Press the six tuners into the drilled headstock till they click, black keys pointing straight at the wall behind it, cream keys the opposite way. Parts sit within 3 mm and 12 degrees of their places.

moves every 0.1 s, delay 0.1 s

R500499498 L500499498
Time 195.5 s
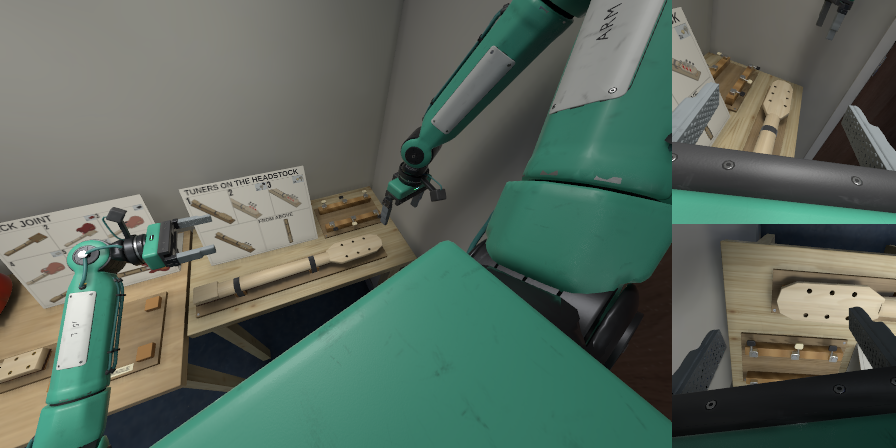C552 R550627355501600499418500443110e577486331 L426616330589515543545486412110e394639220

R500496499 L500496499
R500490499e499492502 L500490499e500490502
R500482499e498483503 L500482498e501482501
R500476498e500479501 L500476498e500477502
R500474498e504479498 L500474498e499477503
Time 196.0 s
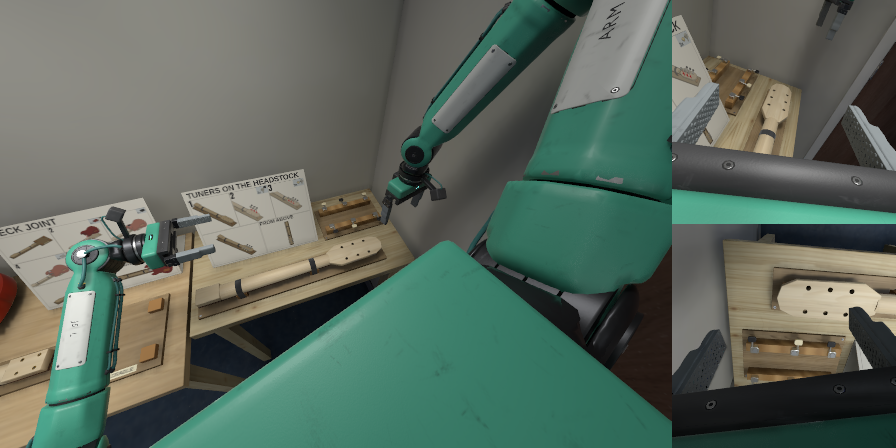C552 R550626355501600499418500443110e577487330 L426616330589515543545486412110e394640220

R500474498e503479498 L500474498e498478503
R500477498e501481501 L500478499e499479502
R500480499e498482503 L500481499e500479502
R500482499e497483505 L500482499e501480501
R500487499e494485508 L500486498e502482500
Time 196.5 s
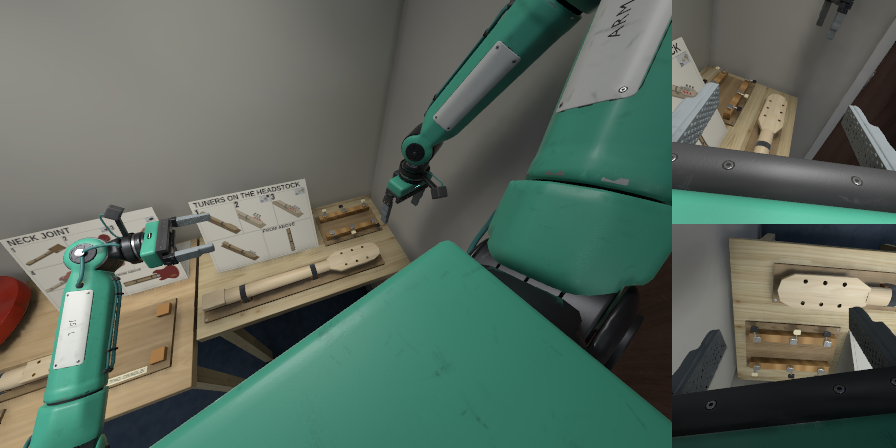C552 R549625355501600499418500443110e579487329 L426615330589515543545486412110e393639220

R500493498e495493506
hold
hold
hold
hold
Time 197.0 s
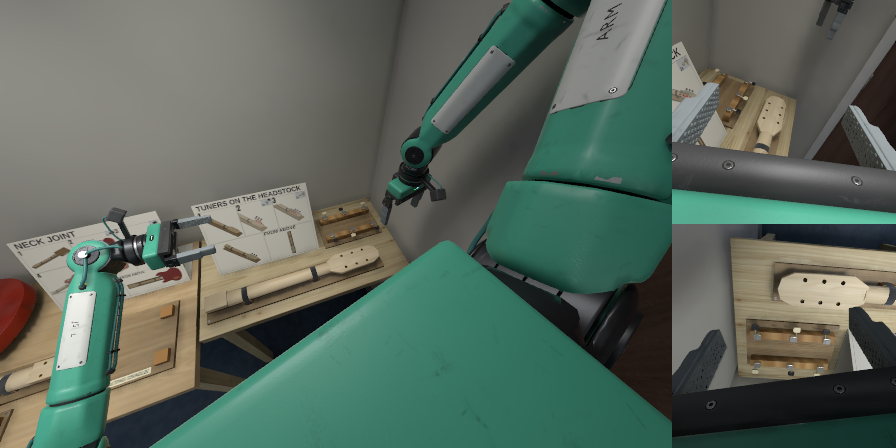C552 R550627355501600499418500443110e577486331 L426616330589515543545486412110e394639220

B501501500
B504510500
B510524500
B515536500
B516539500
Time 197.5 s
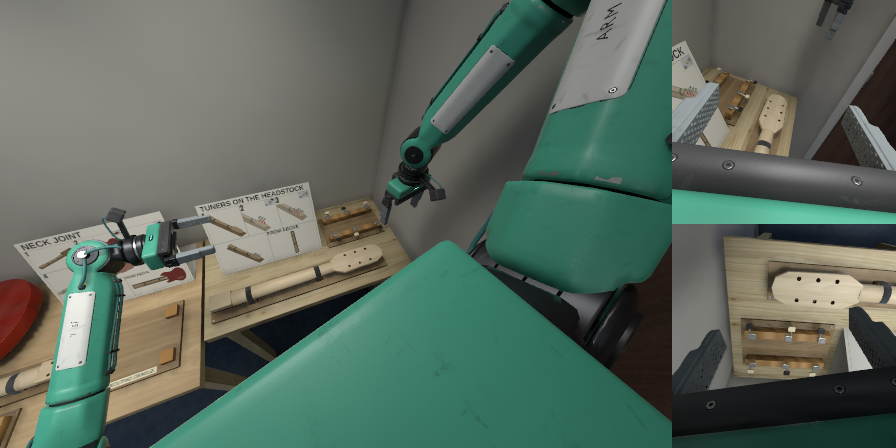C552 R548627355500600499418499443110e576486330 L425616330589515543545486412110e392639219

B514533501
B509520501
B504510498
B504513493
B508525486
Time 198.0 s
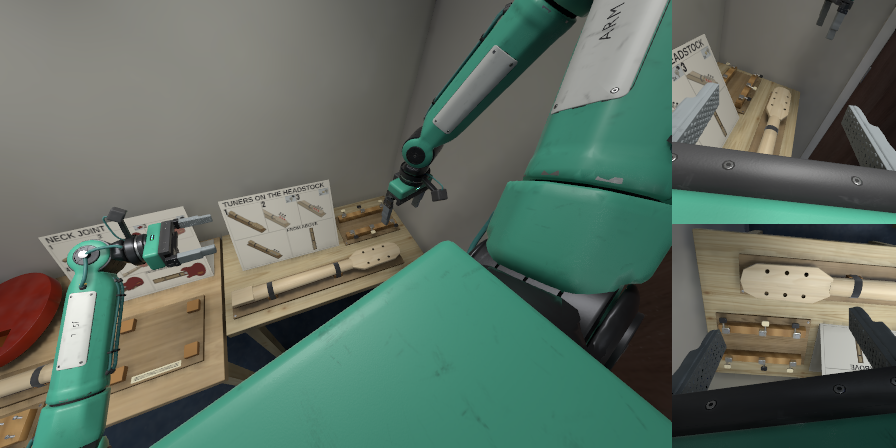C552 R551626355501600499418500443110e580486331 L428616330589514543545486412110e396639220

R495498498 B513539480
B517549476
B519555473
B520556472
B519553473
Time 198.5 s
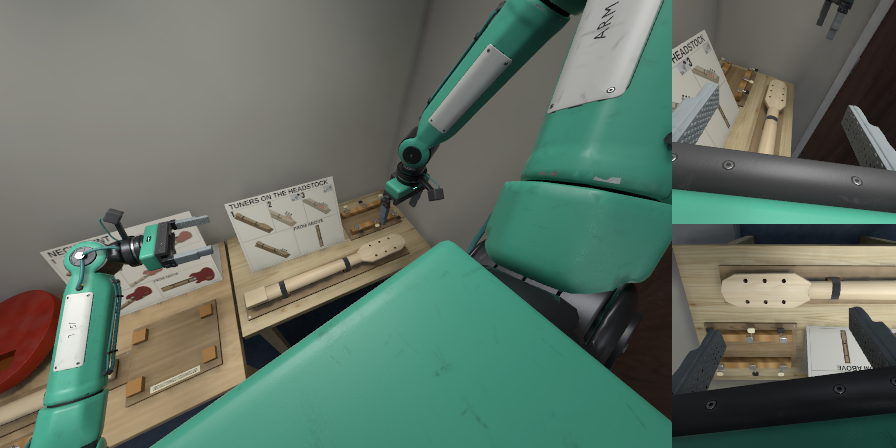C552 R549626355501600499418501443110e579486333 L426617330589514543545485412110e398638220

B516545476
B512535481
B508523488
B504511495
hold
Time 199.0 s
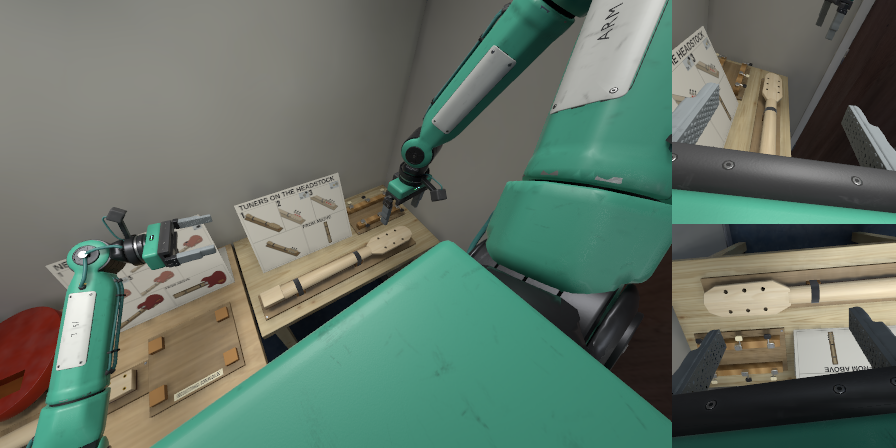C552 R550626355501600499418500443110e579486331 L427616330589514543545486412110e396639220

hold
hold
hold
hold
hold
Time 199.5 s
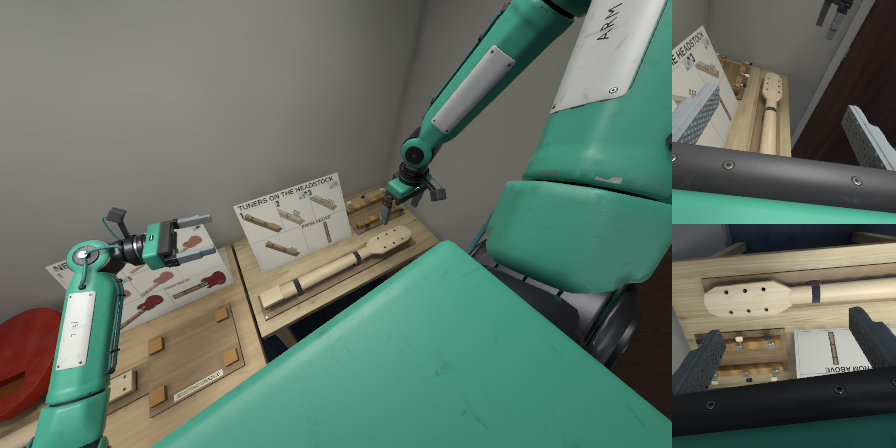C552 R549627355501600499418500443110e577486330 L426616330589515543545486412110e393639220

hold
hold
hold
hold
hold
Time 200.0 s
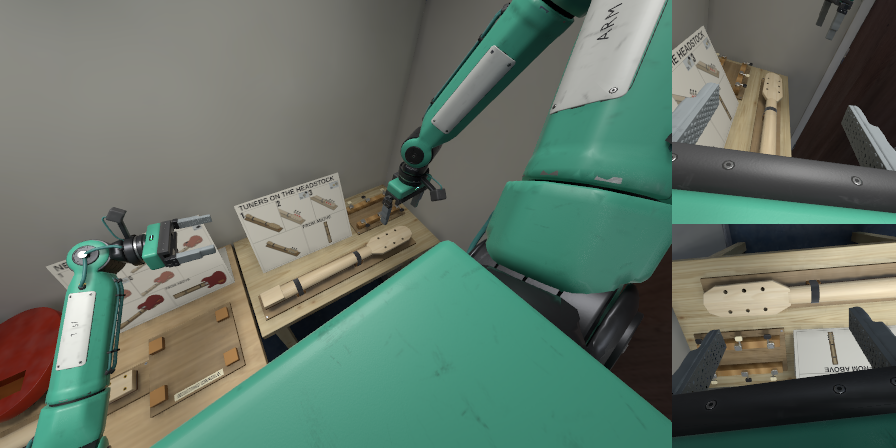C552 R549627355501600499418500443110e577486331 L426616330589515543545486412110e394639220

R500500499
R501501500500499501500e512507503
R502503501500499502500e519510503
R503504501500499503500e520512503
R503504502500498502500e522514504
R502505503500498502500e525517504
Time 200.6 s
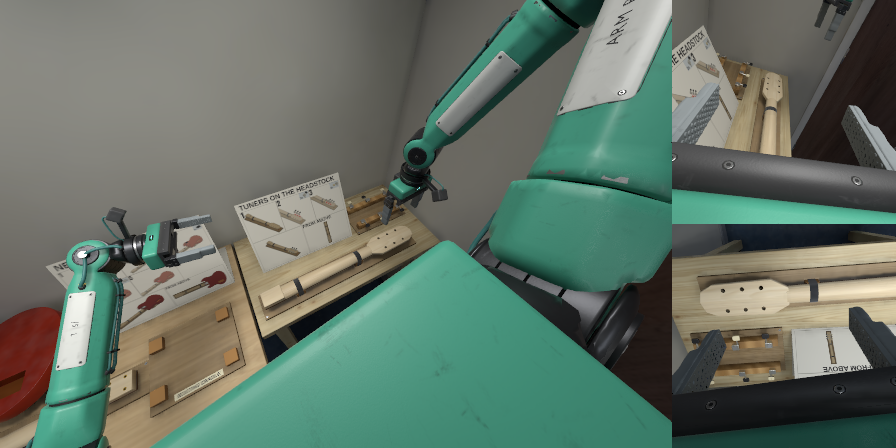C552 R550628356498600499418498442110e584489331 L426616330589515543545486412110e394639220

R502507503500498503500e528520504
R502508504500498504500e531523503
R503509504501498504500e532526502
R503512504501498504500e533530502
R502513506502498504500e534535501
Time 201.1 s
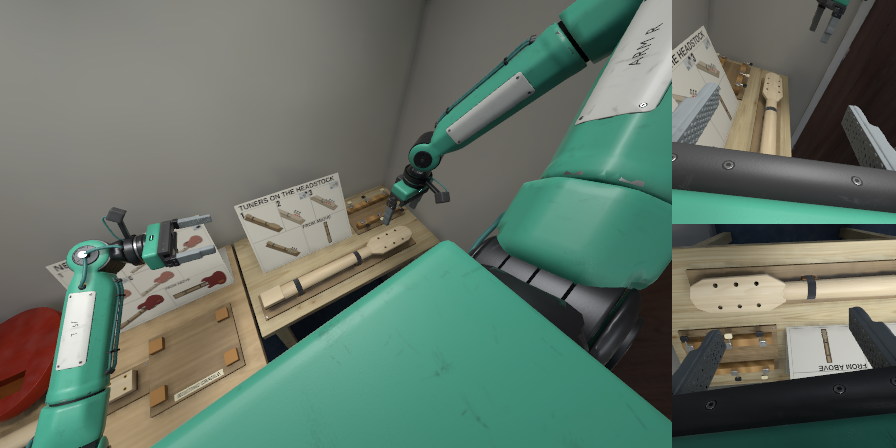C552 R551633359492600499421493439110e600500332 L426616330589515543545486412110e394639220

R501514507502498503500e534540501
R500516506502498503500e533542500
R499517507503498504500e532545498
R497519507504499504500e531549496
R496520507504499504500e526553496
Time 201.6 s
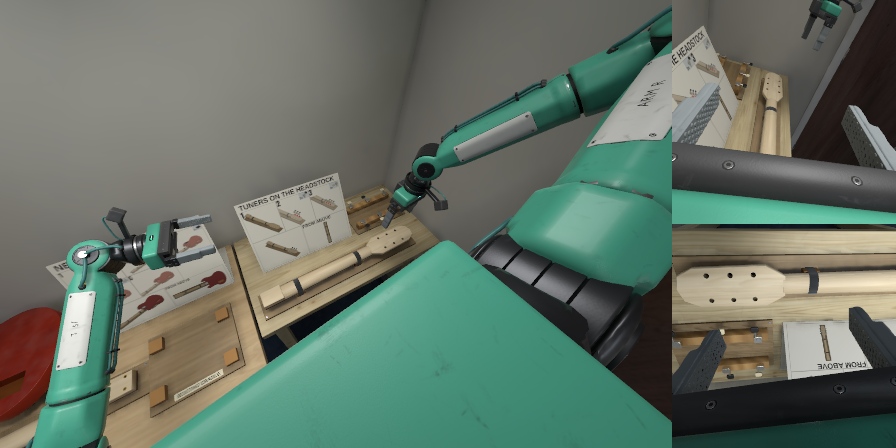C552 R552642363485599501424489435110e619522331 L426616330589515543545486412110e393639220

R494521508504499504500e523556495
R492522508505500503500e520559494
R490523507505501503500e516560493
R488523507505501503500
R486522507505501503500
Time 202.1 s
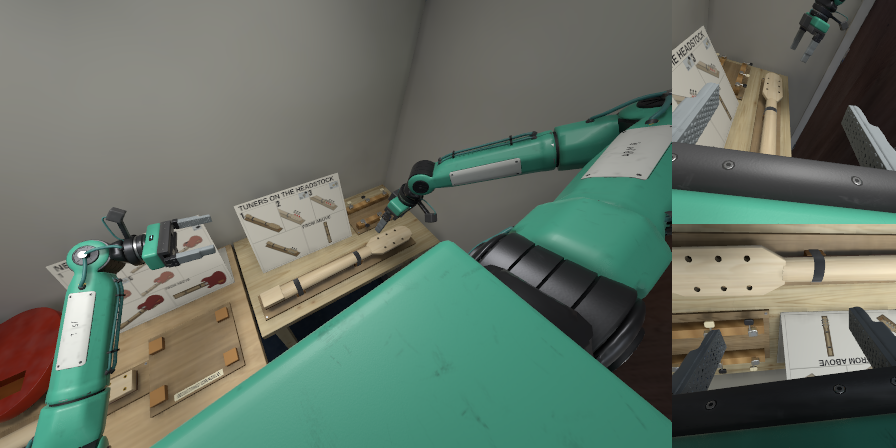C552 R548654368478597509426489434110e630551328 L426616330589515543545486412110e393639220

R484522506504502503500e503562490
R482521505504502502500e498559491
R480520505505502502500e494558490
R479519504505503502500e490557489
R479517503504503502500e487552490
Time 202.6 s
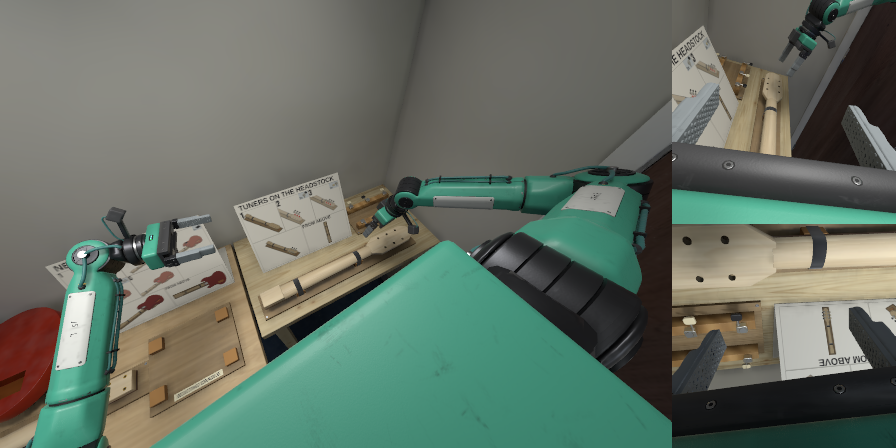C552 R539667372474595517424491435110e631582323 L426616330589515543545486412110e393639220

R478515503503503502500e484548491
R479514502503503501500e483544491
R479512501503503501500e482540492
R479510500503503501500e481535493
R481509500502503501500e482531493
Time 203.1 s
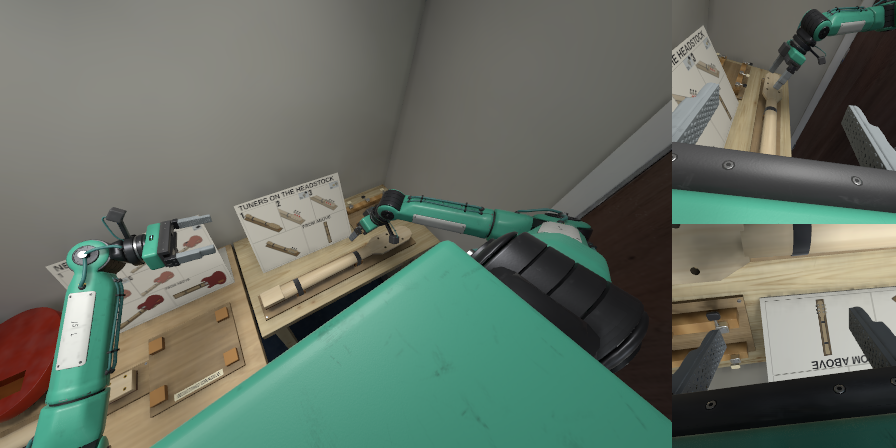C552 R527676375472593524421492439110e623607318 L426616330589515543545486412110e393639220

R483507499502502501500e483527493
R485505499502502501500e484523494
R487504499e486519496
R489503499501502500500e488515497
R492502498e491511498
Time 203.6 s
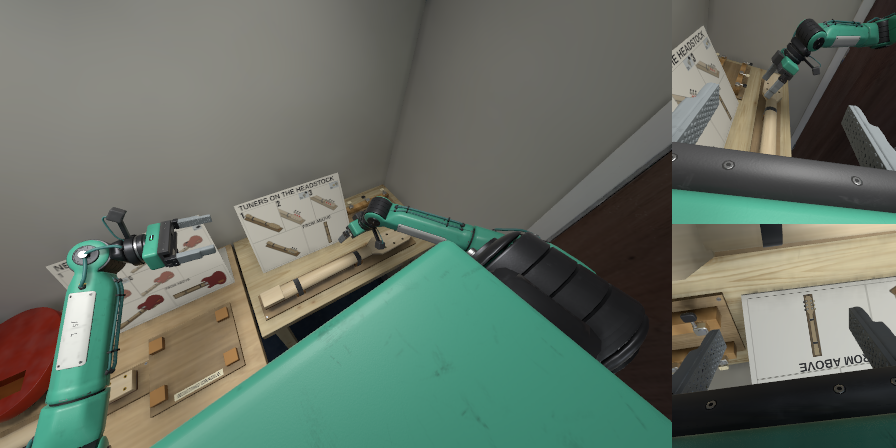C552 R518680375471592528419492442110e615620315 L426616330589515543545486412110e394639220

R495501498e494507499
hold
hold
hold
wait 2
R500498497
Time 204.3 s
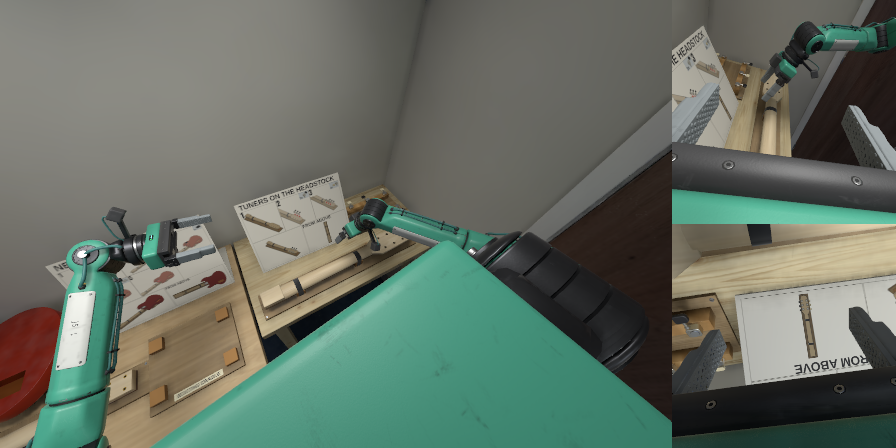C552 R516681375472592529418493443110e612623314 L426616330589515543545486412110e393639220

hold
R500498498
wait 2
B501499500
B507492497
B517481492
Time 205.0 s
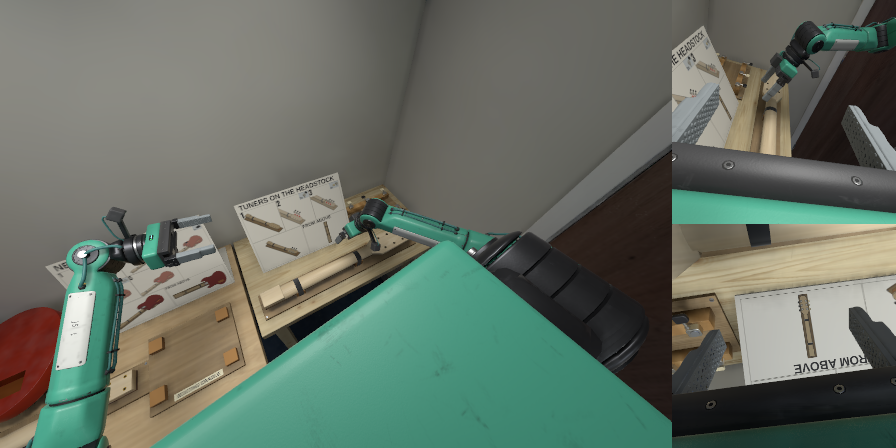C552 R516681375472592529418493443110e613623314 L426616330589515543545486412110e394639220

R501501503500500501500 B527471487
B532464484
B534462483
B531466485
B523474489
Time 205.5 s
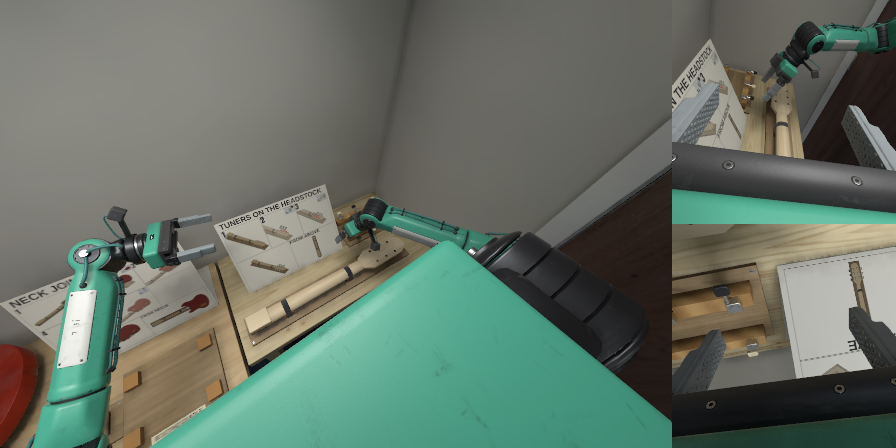C552 R516681375471591529418492443110e613623313 L426617330589515543545485412110e394638220

B512486494
hold
hold
hold
hold
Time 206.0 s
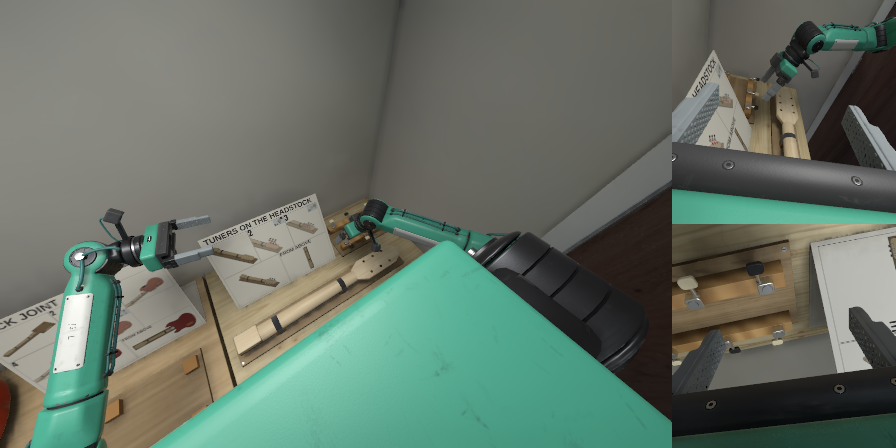C552 R516680374471591529418492443110e613623314 L426616329589514543545486412110e393639219

hold
hold
hold
hold
hold
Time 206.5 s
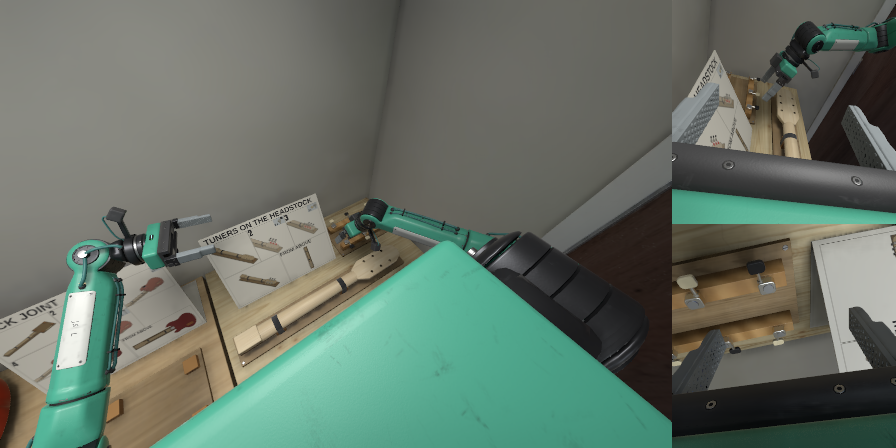C552 R516681374471591529418492443110e613623313 L426616330589515543545486412110e393638219

R500500500499500499460
R500504505495500495460
R501507511489501490460
R501511516483501485460
R500515519480501482500
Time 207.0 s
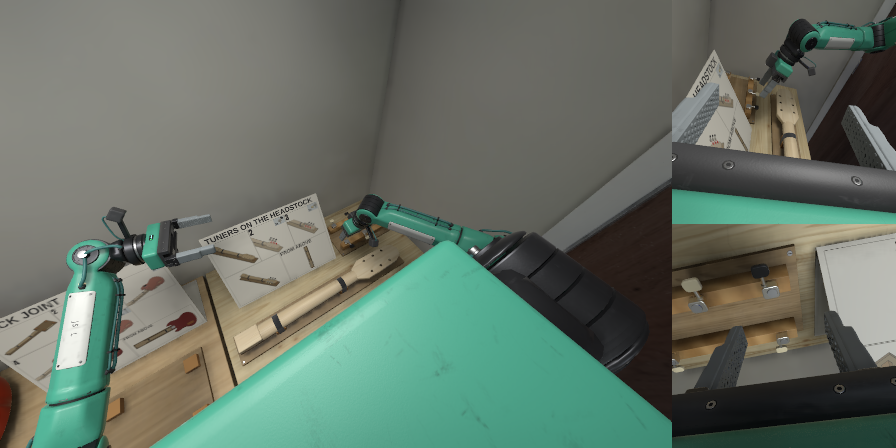C552 R516683377479595521417494444059e608624318 L426616330589515543545486412110e393639220

R500521516482500483500
R500527511487500487500
R501526504493500493500
R501520500
R501511498
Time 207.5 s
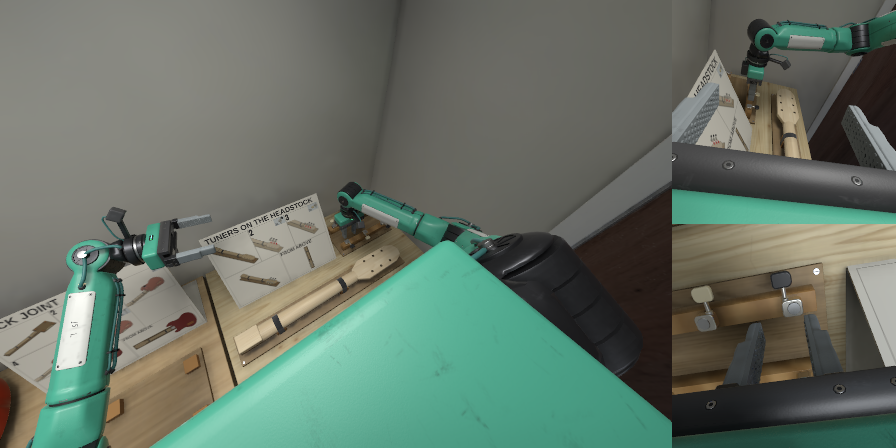C552 R517695385504600494416500446035e587628330 L427616330589515543545486412110e394638219

hold
hold
hold
R500499499
hold
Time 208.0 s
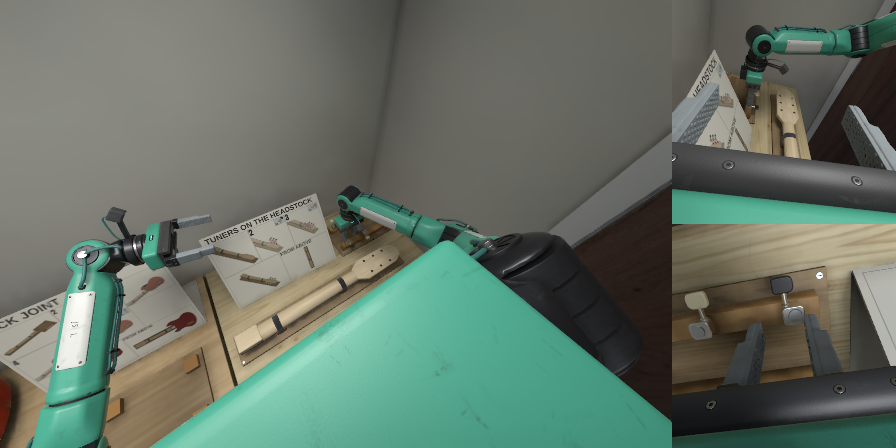C552 R517698385504600494416500446035e586629329 L426616330589515543545486412110e394639220

R501499499
R501499500
hold
hold
hold
R498502497
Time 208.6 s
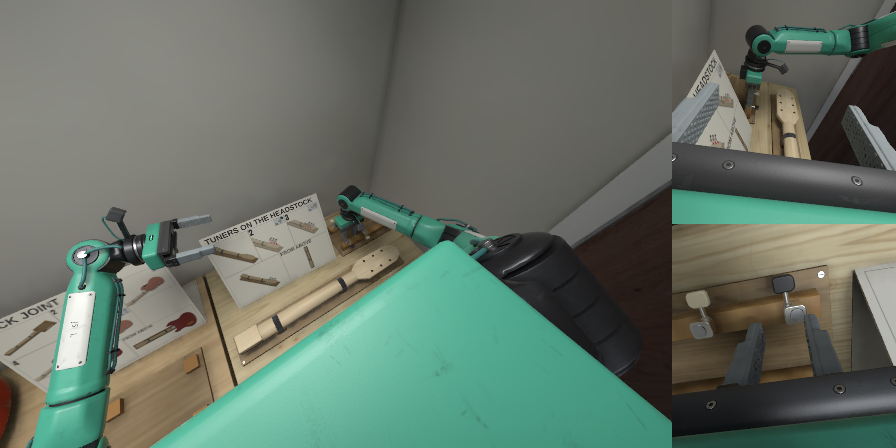C552 R517698385504600494416500446035e586629329 L426616330589515543545486412110e394639220

R496506495
R495511494
R496514494
R497513495
R499509498
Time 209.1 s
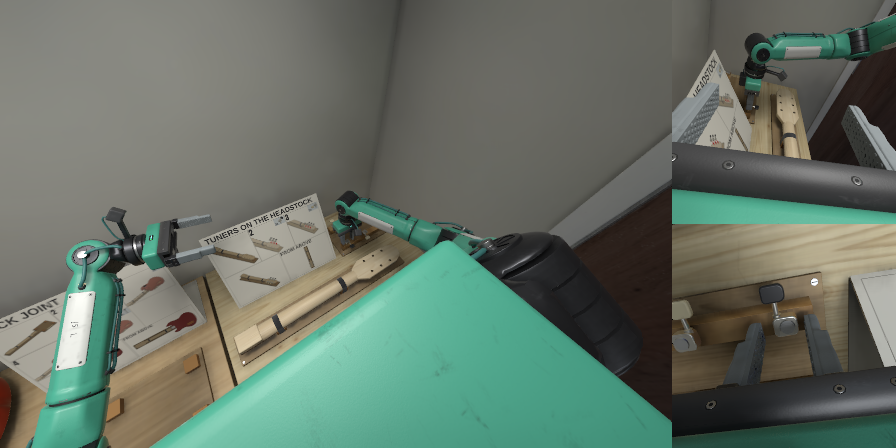C552 R515704383504600494416500446035e584631328 L426616330589515543545486412110e394639220

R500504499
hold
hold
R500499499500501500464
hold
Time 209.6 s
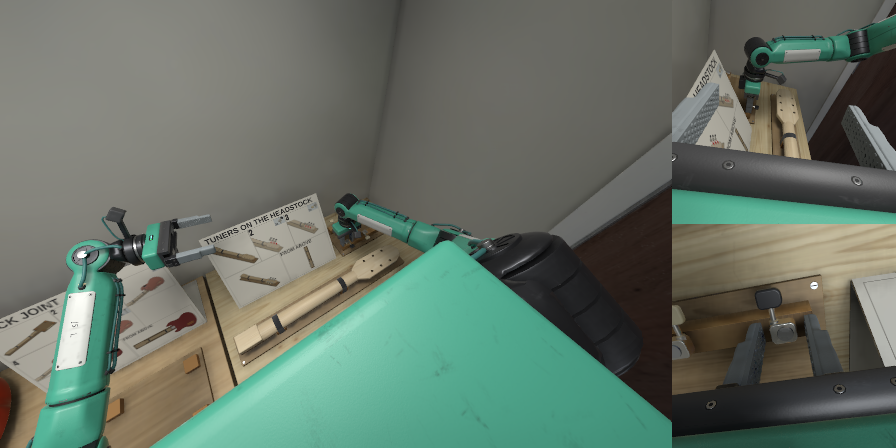C552 R515706383504600494416500446035e583632328 L426616330589515543545486412110e394639220

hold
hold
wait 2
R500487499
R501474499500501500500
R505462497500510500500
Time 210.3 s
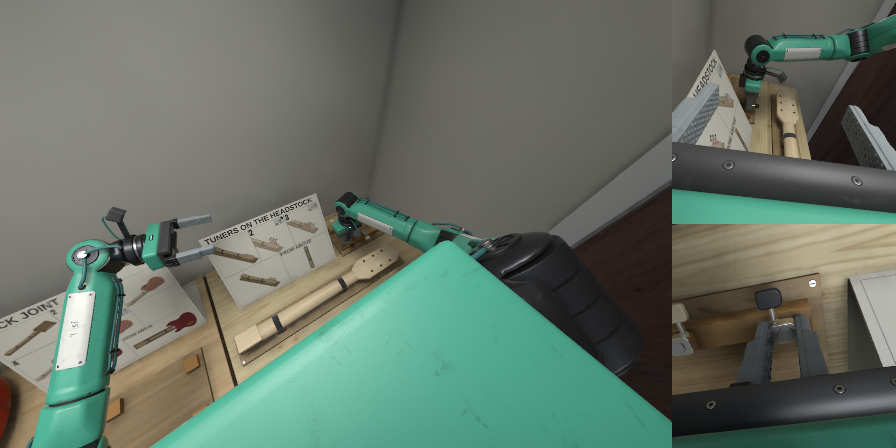C552 R515703383504600494416500446021e583632328 L426616330589515543545486412110e394639220

R509459495500521500500
R513468493500532501500
R516481491499542501500
R519491491499547500500
R519496492500547500500
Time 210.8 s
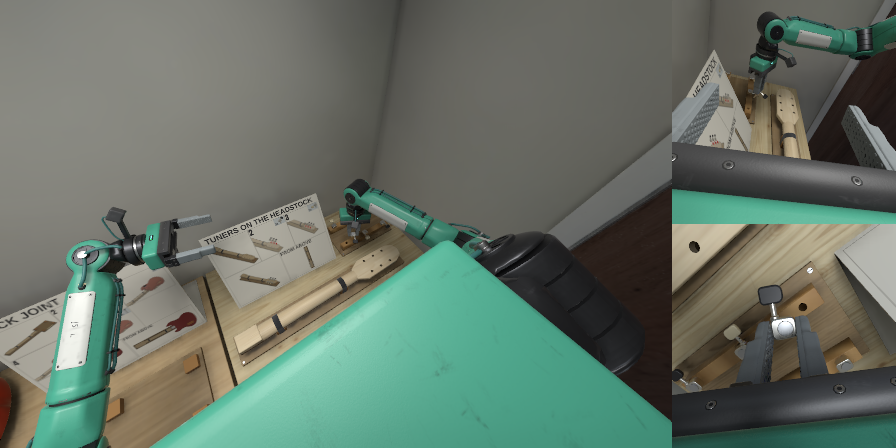C552 R521687380499600493400499499021e592630325 L426616330589515543545486412110e394639220

R518499491500547500500
R518500491499547500500
R518500491499547500500
R517499491500547500500
R518499492500547500500
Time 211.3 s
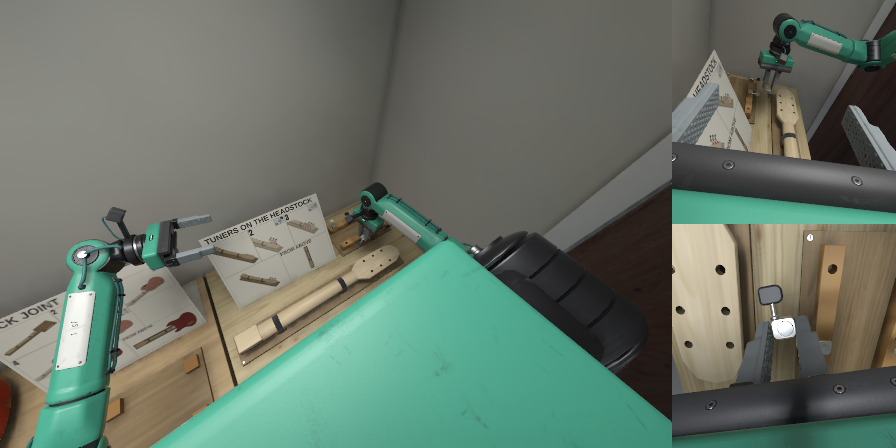C552 R531687376494600495437500577021e596637311 L426616330589515543545486412110e394639220

R518499492500547500500e497514474
R518500492500547499500
R518500492500546499500
R517499492500546500500
R517499492500547500500
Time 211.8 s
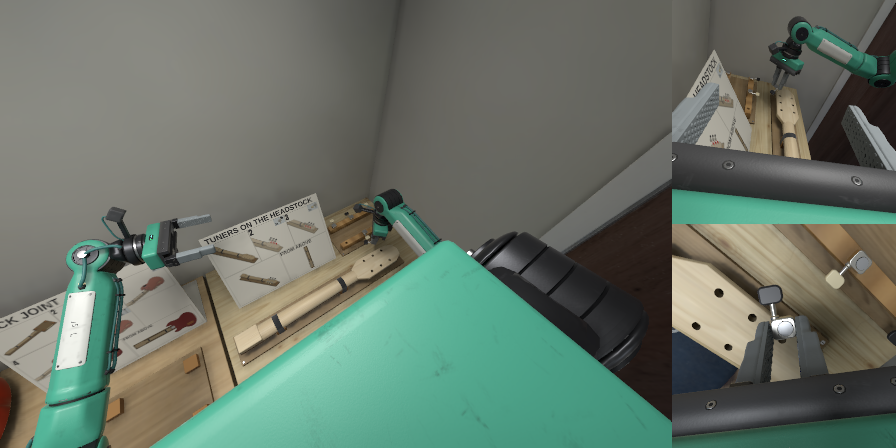C552 R541687373492600502520500598021e594645295 L426616330589515543545486412110e393639220

R518500492500547500500e479514475
R517502493500544500500
R513509494500533500500e472513481
R507516496499520499500e470512485
R502512498500509499500e480507493
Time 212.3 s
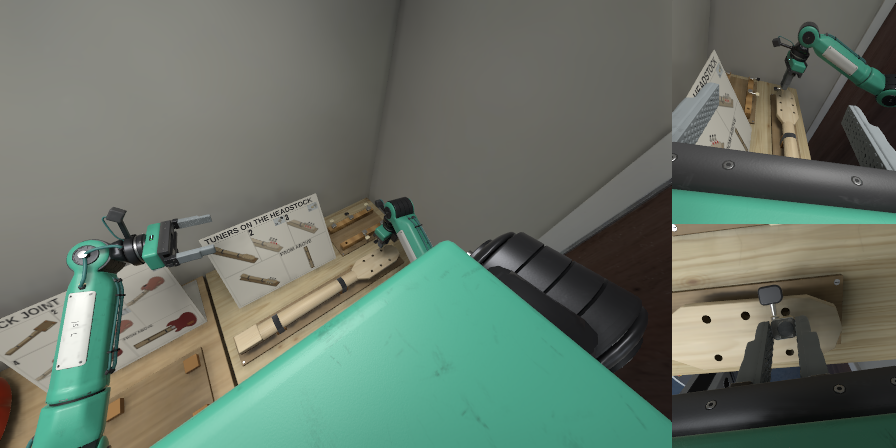C552 R549690370495600506582501558021e582653281 L426616330589515543545486412110e393639220

R500503499
R501500499500500500500
hold
hold
R500499499e495501501
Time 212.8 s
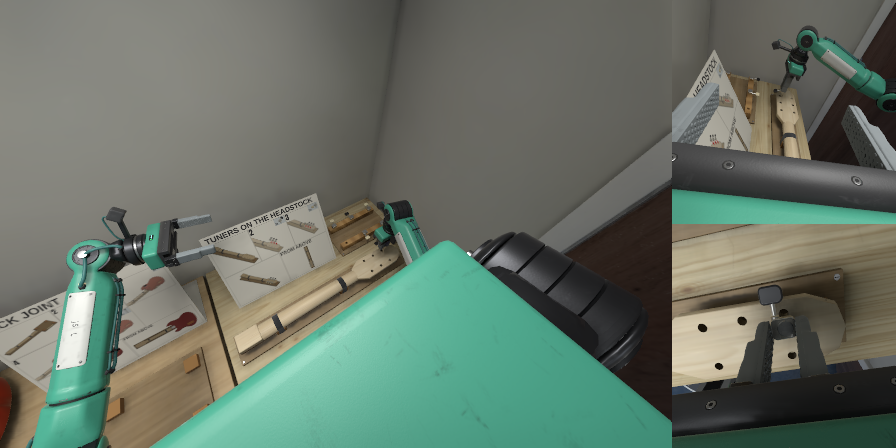C552 R550692370496600506584500554021e578655279 L426616330589515543545486412110e394639220

R500497499e490503499
R499497499503500502500e489504493
R498497499506500504500e489504487
R499498498507500504500e489503484
R499499497507500504500
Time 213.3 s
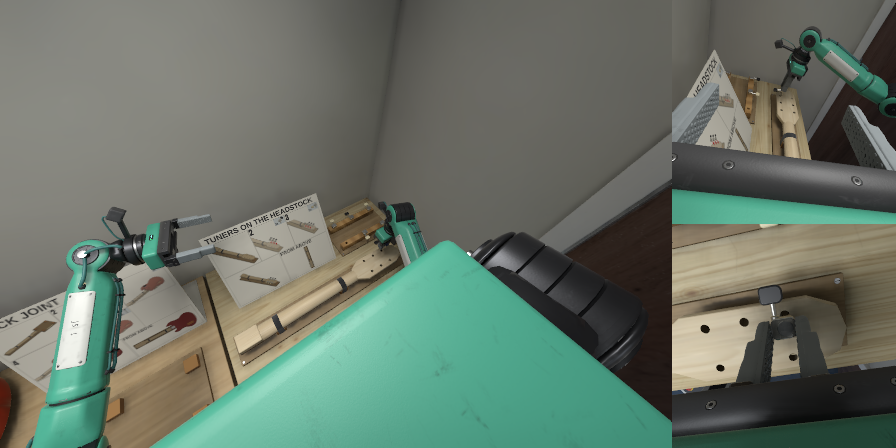C552 R549691370492599512584501554021e573657275 L426616330589515543545486412110e394639220

R499499498505500503500e493502490
hold
hold
hold
hold
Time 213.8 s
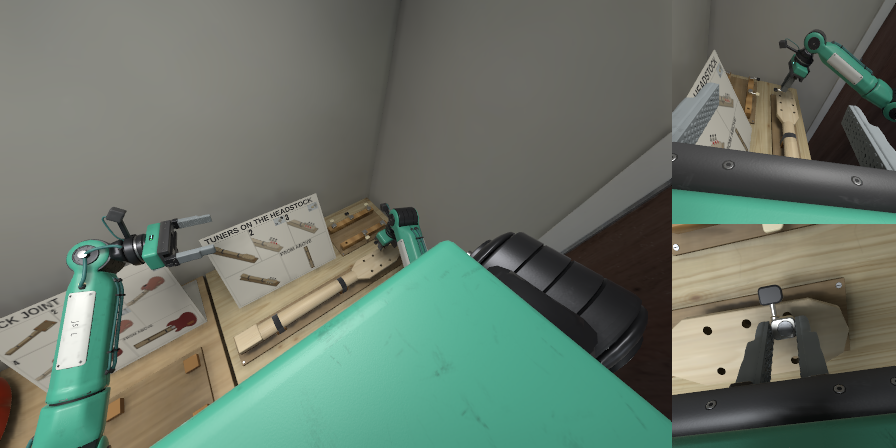C552 R549691370489598517584500554021e571657270 L426616330589515543545486412110e394639220

R500500499e494501502
R500501500e489502501
R500501500e487502501
R500501500e488502501
R500502499e493501500
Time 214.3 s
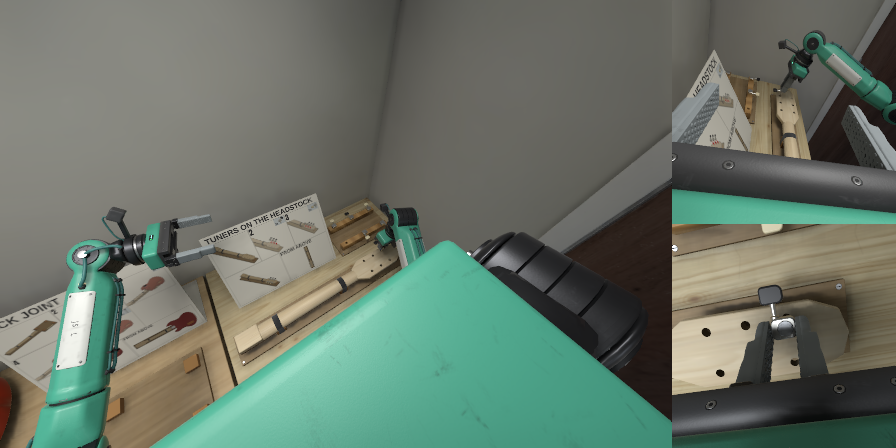C552 R549692370489598517584500554021e567658270 L426616330589515543545486412110e394639220

R500503498e497500500
R500505498
R501499499500500500500
hold
hold
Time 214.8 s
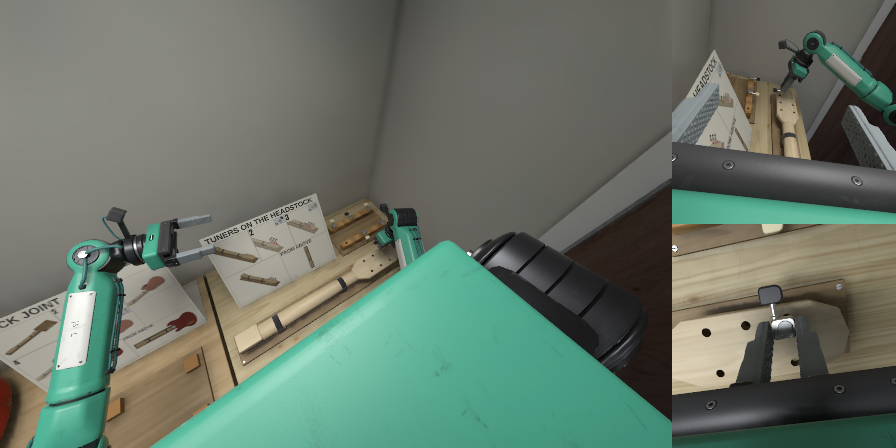C552 R549692370489598518584500554021e565658270 L426616330589515543545486412110e394639220

R500499499
hold
hold
R500498498502499502500
R501497498505499503500
R501498498507500504500
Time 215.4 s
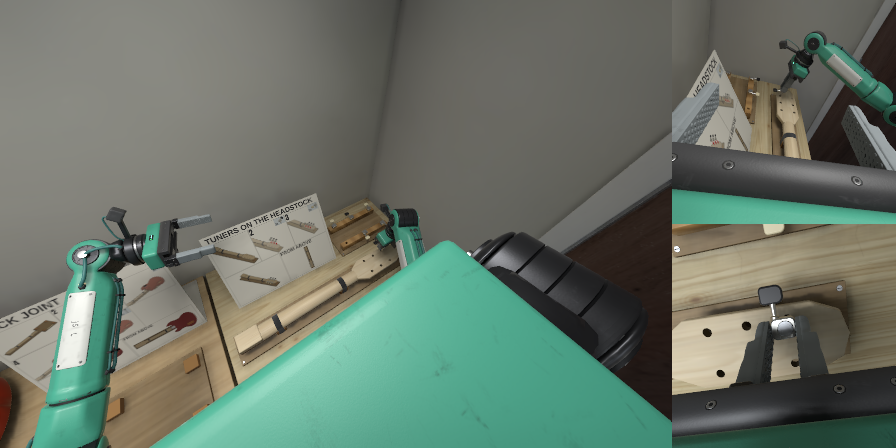C552 R549691370487597519584500554021e565658269 L426616330589515543545486412110e394639220

R500498498507500505500
R500498498505500503500
hold
hold
hold
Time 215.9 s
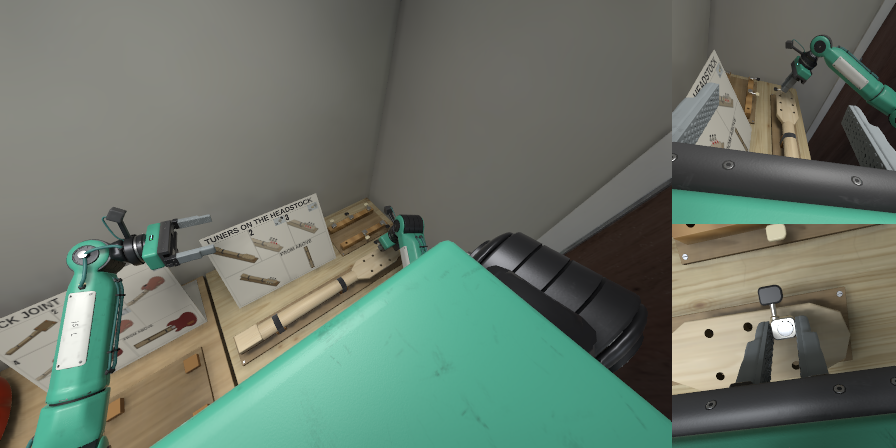C552 R549691370482595527584500554021e565658264 L426616330589515543545486412110e394639220

R501500500
R501500501
R501501501
R500502500
R500503499
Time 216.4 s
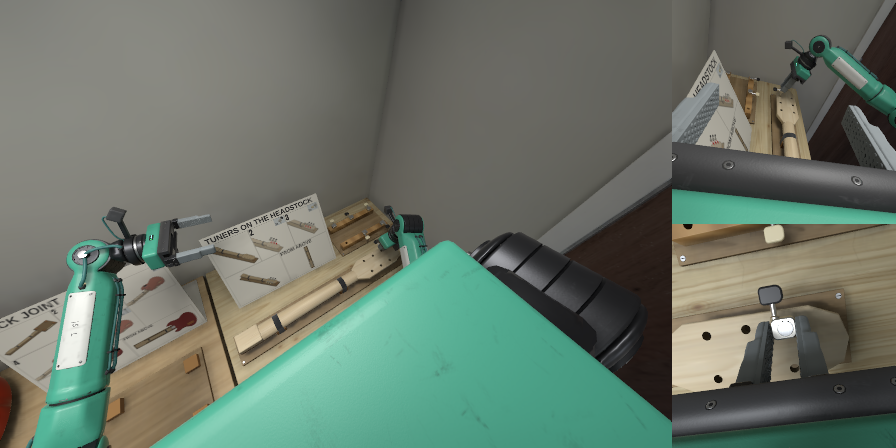C552 R549692370482595527584500554021e565658264 L426616330589515543545486412110e394639220

R500504498
R500504498
R500504499
R501505499
R501505499
